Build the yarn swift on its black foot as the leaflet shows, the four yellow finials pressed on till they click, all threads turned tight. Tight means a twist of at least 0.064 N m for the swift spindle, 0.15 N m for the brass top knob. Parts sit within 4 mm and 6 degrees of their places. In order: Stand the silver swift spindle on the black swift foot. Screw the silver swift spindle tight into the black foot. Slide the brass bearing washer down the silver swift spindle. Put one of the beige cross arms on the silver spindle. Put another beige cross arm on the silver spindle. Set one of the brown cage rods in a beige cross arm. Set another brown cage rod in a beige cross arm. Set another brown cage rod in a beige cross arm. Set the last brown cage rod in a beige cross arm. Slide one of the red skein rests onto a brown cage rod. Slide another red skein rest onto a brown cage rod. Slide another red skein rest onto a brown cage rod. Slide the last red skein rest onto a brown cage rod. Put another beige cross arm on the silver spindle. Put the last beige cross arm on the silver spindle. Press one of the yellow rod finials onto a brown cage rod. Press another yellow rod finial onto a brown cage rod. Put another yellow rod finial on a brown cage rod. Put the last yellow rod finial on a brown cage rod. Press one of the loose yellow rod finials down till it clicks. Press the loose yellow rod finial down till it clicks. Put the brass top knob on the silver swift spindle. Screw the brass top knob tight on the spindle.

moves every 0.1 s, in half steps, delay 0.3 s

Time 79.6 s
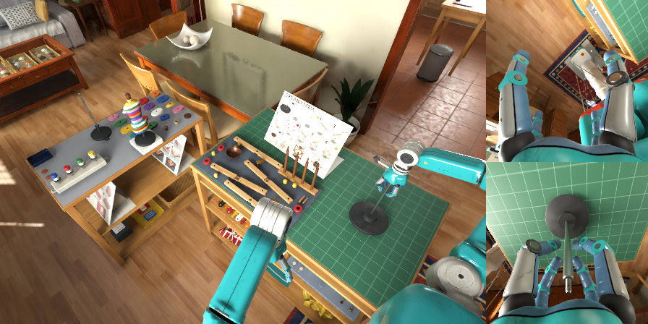C549 R642723403500600500600500503028t500479623i521500623m500520623r479500623e687653349 L515674316500600500568500573126t500573623i573500623m500427623r427500623e487640252

R502502499500400500500
R502502499500432500500e503506501
R502502499500472500500
hold
R502502499
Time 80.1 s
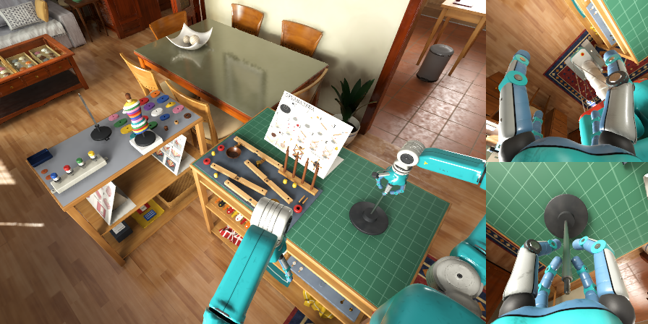C549 R642723403500600500549500587028t500479623i521500623m500520623r479500623e687653349 L515674316500600500568500573126t500573623i573500623m500427623r427500623e487640252

Rt500503500i498500500m500497500r501500500
Rt500505500i495500500m500495500r504500500
Rt500505500m500495500
Rt500505500i495500500m500494500r504500500
Rt500505500i495500500m500494500r504500500
Rt500505500i495500500m500494500r504500500
